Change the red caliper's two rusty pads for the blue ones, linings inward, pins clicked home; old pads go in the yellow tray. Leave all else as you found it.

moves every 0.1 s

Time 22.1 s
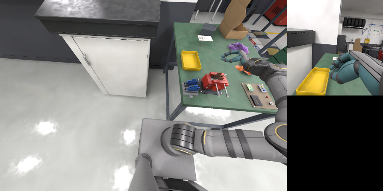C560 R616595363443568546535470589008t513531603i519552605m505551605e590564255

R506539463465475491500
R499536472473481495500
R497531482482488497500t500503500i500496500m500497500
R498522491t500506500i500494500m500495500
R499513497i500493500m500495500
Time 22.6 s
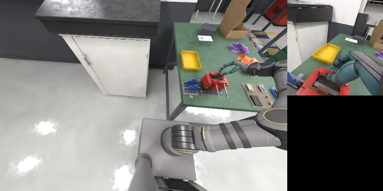C560 R617609352443582507511499599010t513528605i520550606m505551605e592565264

R499506500t500505500i500493500m500495500
Rt500505500i500493499m500495500
Ri500497499m500495500
Rt500502499i500496499m500499500
Rt502517493i498490496m499494496
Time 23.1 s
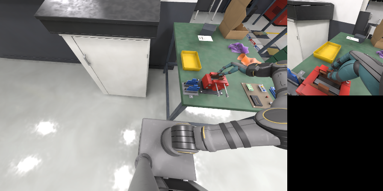C560 R617610352443582506510500600002t513531605i520545606m506546606e592565264

Rt504530484i495483492m499488492
R500499500t506538476i493478489m498483489
R500485500t505534479i493480490m498485491
R499469500t504534479
R499449501t505536477i493478488m498484490
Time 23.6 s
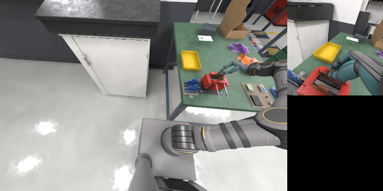C560 R617607351443582505510500599000t513534604i521544606m505545604e592565264

R499435501t505533480i494479489m499485491
R499430502501502500500t506534479e488488511
R497434507503505499500t507536477i494479489m499484490e487487510
R491458523506510498500e485486506
R485484540508514497500e484486503
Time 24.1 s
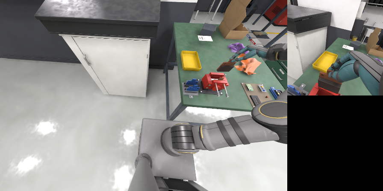C560 R616584354444583510514498599000t512534604i520544606m505545605e587561267

R480507555509515497500
R478521562508515497500
R477528565508514498500
R477532566507513498500
R477534566507513497500
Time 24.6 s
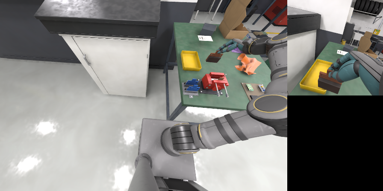C560 R610589374450582527531488594000t512534604i520544606m505545605e585559272

R477535565507513497500
R477536565507513497500
R477535563508514497500
R479532556509516496500
R482526545510517496500
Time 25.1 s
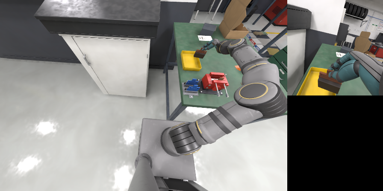C560 R601603401460581543547478585000t512534604i520544606m505545605e584562284

R488518529
R494510515505508498500
R498504506
hold
hold
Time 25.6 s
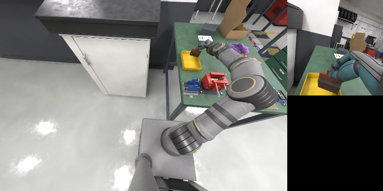C560 R598608409467578553556471578000t512534604i520544606m505545605e581563289

hold
R499508499
R497516498
R497523497
R497526497500501500500
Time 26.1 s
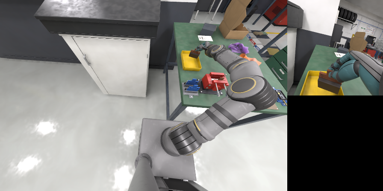C560 R598611409467578553556471578000t512534604i520544606m505545605e582563289

R498525498t508536477i493478488
R498524499t506528485i495483492m499487493
R497517497t502510496i498494498m500495498
R496511494t499500500i500501500m500501500
R493508490t500499500i500501500
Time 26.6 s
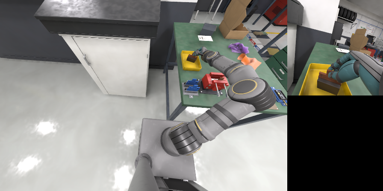C560 R597620408468578553557471577001t512532604i521545606m505546605e585566289

R491508486t500499500i500502500m500502500
R489511484t500498499i499502499m500502499
R488513484t500495499i499507499m500505499
R488515484t500489500i500512500m500512500
R489516485t501485500i500515500m500516501
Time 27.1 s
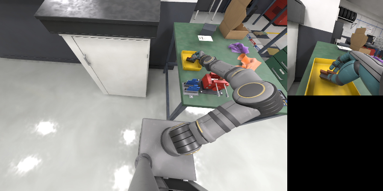C560 R593624402468578553557471577015t512526604i520552606m505553605e586565285

R490515486t501485500i500514500m500514501
R491513488t501488500m500507500
R492509488t501492500i500504500
R492505489
R494502491t501500500
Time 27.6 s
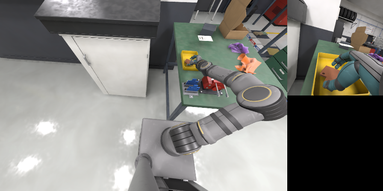C560 R589628397468578553557471577045t513508604i520566606m505566605e587565282

Rt500504500
hold
hold
hold
R500488500501499498500t500503500i500497500m500497500
R501475497503499494500t500508500i500491500m500492500
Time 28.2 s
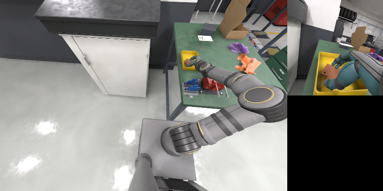C560 R588628396468578553556470577040t513513604i520565606m505565605e587564280

R505465487508498484500t499512500i500489500m500488500
R510463474512497474500i500494500m500495500e497487463
R517463460512498468500t500503500i500495500m500495500e494484452
R522463450509499468500t500501500i500498500m500499500e486481446
R525465444503501470500t501508498i499494498m500495498e474476445
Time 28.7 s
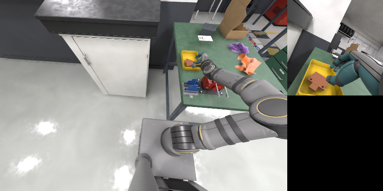C560 R593614386491578562542446573019t513523604i520554606m505555605e584557267

R526468441497502472500t500501500i500499500m500499500e463475447
R527472439491503473500t501506499i500497499m500497499
R528476439485504474500t502516494i499492497m500492497
R529480440478504475500t500498501i500502501m500501501
R528485442471503475500i501505501
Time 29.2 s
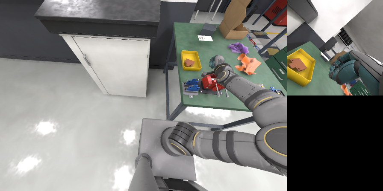C560 R605603363522582554524442578001t514535601i519548604m505549603e567548249

R526493447464502475500m500505502
R522500455460501476500
R517509466457500477500
R512517477458499479500
R508524487466499484500
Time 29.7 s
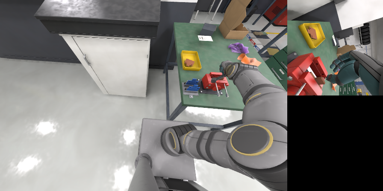C560 R613603345550586510511482598016t513525605i520554605m505554605e549543251

R505525494478499490500t500504500i500498500m500497500
R502520497t500506500i500496500m500495500
R501512499495499498500t500506500m500495500
Rt500506500i500496500m500495500
Rt500505500i500496500m500495500
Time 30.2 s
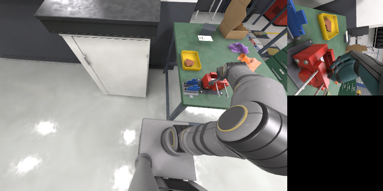C560 R615610342557582494509500600006t513531605i520550605m505548605e547542258

Rt500506500i500496500m500495500
Rt500500499i500495500m500499499
Ri499495500m500500499
Rt501518493i498494497m499492496
Rt504533485i497489494m498485493
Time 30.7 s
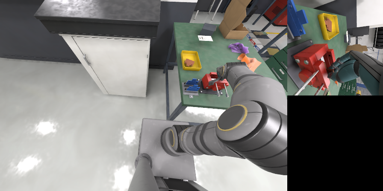C560 R615610342557582494509500600001t513532605i520545606m505546605e547542258

Rt506541475i496483490m498481488
R500493501t506539476m497480488
R500479501t505537476m496480487
R500461501
R500444501
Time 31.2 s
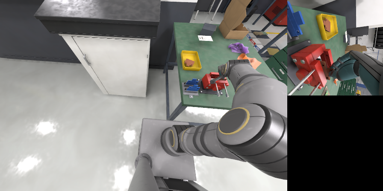C560 R615605342557582494509501600000t512535605i518546605m506546606e547542256

R498440509502501500500
R495447523505501500500
R490465540507501499500
R487485555508500499500
R484501565507500499500
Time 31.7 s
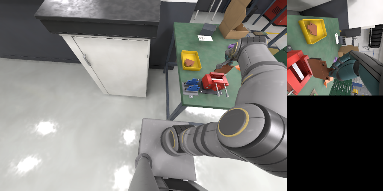C560 R613588350557582498510496599000t512535604i518547605m505546606e547542258

R483511570507500499500
R483517571506500499500
R483520571506500499500
R483521571506500499500
R483522570506500499500
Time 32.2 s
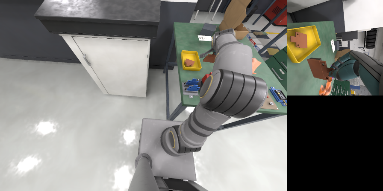C560 R606593378558581504510487599000t512535604i518547605m505546606e545545280

R483523570506499500500
R483523570506499500500t505536477m498479486
R484524569506499499500
R484524569507500499500
R485523564508500499500
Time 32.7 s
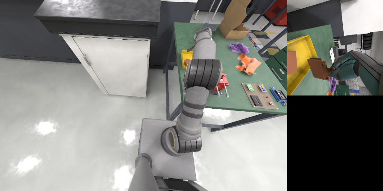C560 R601601403559580510510481598000t512535604i518547605m505546605e543556303

R487520555509500499500
R490515541508500499500
hold
R497503512
R499500504
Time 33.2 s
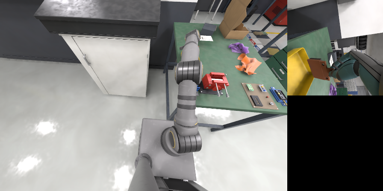C561 R596608421560579517510472595000t512535604i518547605m505546605e542568314

hold
hold
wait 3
R502498499
hold
hold
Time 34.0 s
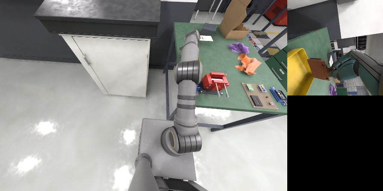C561 R597608421560578517510472595000t512535604i518547605m505546605e542568314

hold
hold
R500507497501500500500
R499515494501501500500
R499523492t504536478m498478485
R499527492501502500500
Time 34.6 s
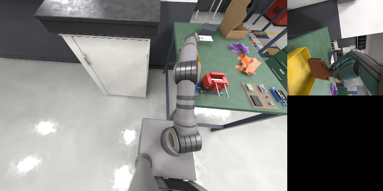C561 R596612420560578517511471595000t512535604i518547605m505546605e540568314

R500527494
R500525496t503528485i499486493m499483489
R500519495t501510496i500495498m500494497
R500512493t500499500i499501500m500501500
R499510489i498502500m500501500
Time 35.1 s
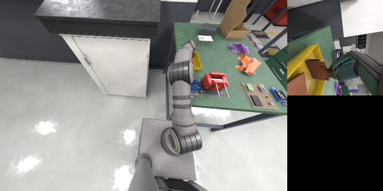C561 R596621418560578517512470595001t512533605i520547605m506547606e536570315

R499510485t500499500i499502500m500502500
R499514484t500499500i499503500m500502500
R499516483t500494499i499506500m500505499
R498517484t501487499i500512500m500510499
R498518485t501484499i501515500m500514499
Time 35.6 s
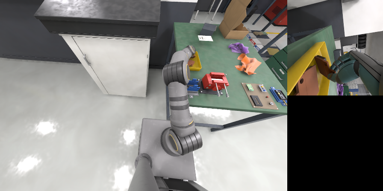C560 R595626412560578517512470595015t512526604i518555605m505553605e531570314

R499517487t501485499i501513500m500513500
R499514488t500488499i501507500
R499509487t500492500i501501500
R499504487t500498500
R500502490t500502501
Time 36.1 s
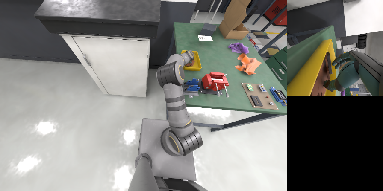C560 R595630407560578517512470595043t512511604i520566605m505566605e526570313

R500501494
Rt501501501
hold
hold
hold
R501489500502502502500t500505500i500495500m500495500
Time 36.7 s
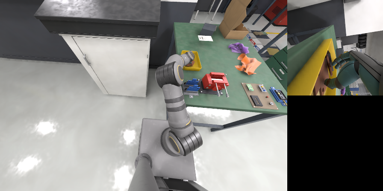C560 R595631406560578517512470595039t512515605i520565605m505566605e525570312

R501478499504506504500t500510500i500489500m500489500
R500474496511516510500t500505500i500494500m500494500
R499477491517526516500t501510498i500496499m500496499
R497481486521535520500t500501500i500498500m500498500
R496484480522539522500t500504499i500498500m500498500
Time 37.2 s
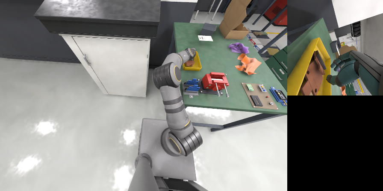C560 R594623403552584516537461584020t513525604i520557605m505557605e521569310

R493485472521542521500t502517494i499491498m500491497
R491486465519544520500t500501500i500498500m500497500
R489487459517546519500t501509498i499495499m500495499
R487487454515547518500t499492503i501502501m500502502
R486488448514548516500t500505498i500497499m500497499
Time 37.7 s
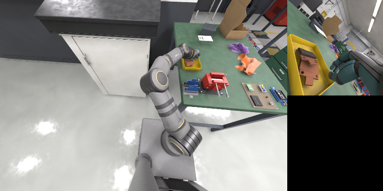C560 R590618390537592513584461537006t514532602i519551604m505551604e510574307

R484488444512549513500t499493502i501503501m500503501
R483489440511550510500m500502501e481511492
R482490439510551507500
R482491438510552504500
R482492438510552501500
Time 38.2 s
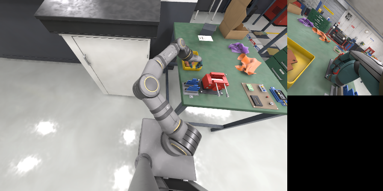C560 R584615371530595508594472478015t513526604i520554605m505553605e502577304

R482493440511552498500
R483494443511551495500
R484494448512550492500
R486495453514550489500
R487497460516549487500
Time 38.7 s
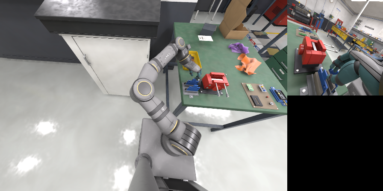C560 R577612349537593501558478421016t512526604i520554605m505553605e498582303

R489498467517547485500
R492499476519544484500
R495499484518539484500
R498500491514528488500
hold
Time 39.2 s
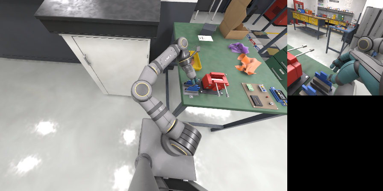C560 R574611337556583496497497400016t512526604i520554605m505553605e498589306

hold
hold
hold
hold
R505506499500501501500
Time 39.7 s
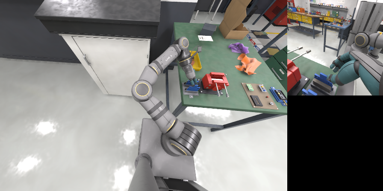C560 R574611337557582495491500400016t512526604i520554605m505553605e499590307

R509513498
R512518498
R513520498500501500500
R513519498
R512516499t500503500i500498500m500497500e503509506
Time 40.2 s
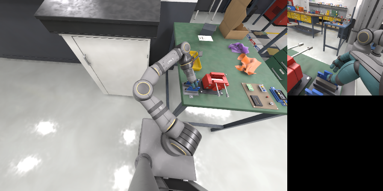C560 R578618336557582494489500401015t512526604i520554605m505553605e499591308

R509512499t500505500i500495500m500495500e502509505
Rt500505500m500495500e501506503
Rt500505500i500495500m500495500
R502501500t500505500i500495500m500495500
Rt500505500i500495500m500495500
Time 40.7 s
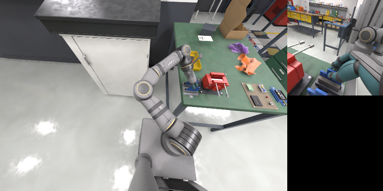C560 R580620336557582494489500401003t513531605i520547606m505546606e500594310

Rt500499500i500494500m500500499
Rt502515494i498494497m499493496
Rt504529485i496488493m499487492
Rt506538476i495483490m498482489
Rt506536477
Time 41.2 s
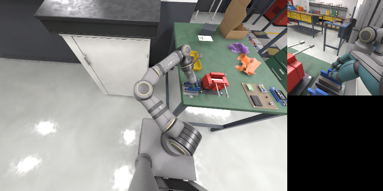C560 R580620336557582494489500401000t512534604i519545605m504545605e500594310

Rt506535478
R500500500
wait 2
R500486500
R501473500499498500500
R502466500496490501500
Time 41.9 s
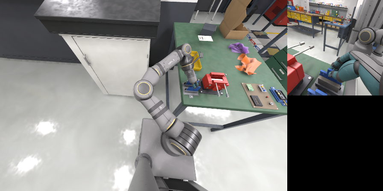C560 R580617336557582494490500401000t513534604i520545605m506545605e500593309

R503467500492480502500
R505473501487469504500
R507478502485462506500
R511481503484458508500
R515483504484456510500
